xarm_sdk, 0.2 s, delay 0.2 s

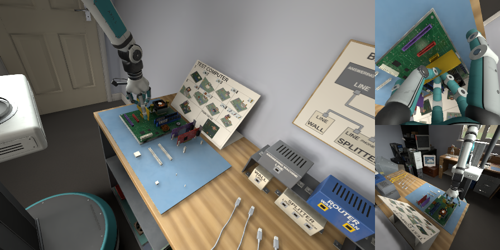R 542 88 99, 19 0 -98, 98 0 19, 0, tips 0 -5 145, 89 -29 145, 6 7 147, -6 7 147, -90 -29 145. Base. Camera 206 -556 581, 57 54 -62, 77 -62 17
arm.set_servo_cartesian([541.7, 88.4, 98.7, 168.9, -0.2, 90.0])
arm.set_gripper_position(0)
arm.move_thumb(0.0, -4.6, 144.7)
arm.move_index(89.1, -29.0, 145.0)
arm.move_middle(5.8, 6.9, 147.4)
arm.move_ring(-5.6, 6.8, 147.2)
arm.move_little(-89.6, -29.2, 145.3)
base.move(0.0, 0.0, 0.0)

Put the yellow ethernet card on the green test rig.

arm.set_servo_cartesian([541.1, 88.5, 88.7, 168.5, -0.4, 90.0])
arm.set_gripper_position(46)
arm.move_thumb(0.0, 13.3, 131.8)
arm.move_index(88.8, -28.8, 145.1)
arm.move_middle(-6.3, -7.2, 135.3)
arm.move_ring(8.2, -11.3, 131.3)
arm.move_little(-89.5, -29.2, 145.4)
base.move(0.1, 0.0, 0.0)
